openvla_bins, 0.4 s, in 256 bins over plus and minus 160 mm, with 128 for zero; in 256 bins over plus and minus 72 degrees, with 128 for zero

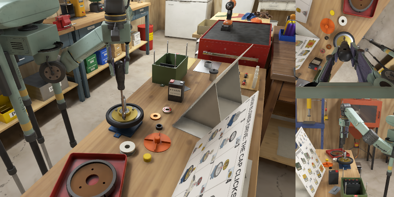R -94 -100 713, 0 86 51, -100 4 -6, 31. Base. Camera 570, -2 -85 -53

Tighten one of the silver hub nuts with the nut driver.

126 128 128 130 204 176 47 128 128 128
